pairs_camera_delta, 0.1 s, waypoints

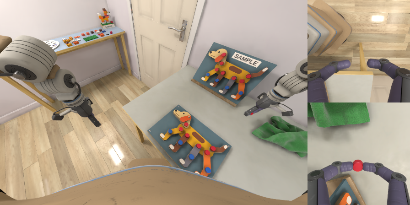R 525 63 563, 1 59 81, -94 27 -19, 15, tips 0 -18 129, 0 14 130. L -270 81 475, 0 59 81, -71 -57 42, 31, tips 0 24 130, 0 -23 131. Base. Head 0 53. Camera 554, 0 -59 -80

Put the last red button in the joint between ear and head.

R: position x=-180 y=+5 z=-4 rotation rx=-0.7 ry=-8.0 rz=-10.2 grip=-15 thumb thumb_x=+0 thumb_y=+12 thumb_z=-7 index index_x=+0 index_y=-19 index_z=-12 | L: position x=-1 y=-1 z=+1 rotation rx=-0.2 ry=+0.2 rz=+0.0 grip=+1 thumb thumb_x=+0 thumb_y=+0 thumb_z=+0 index index_x=+0 index_y=+0 index_z=+0 | base forward=+0 left=+0 turn_left=+0.0 | head pan=+0.1 tilt=+0.0
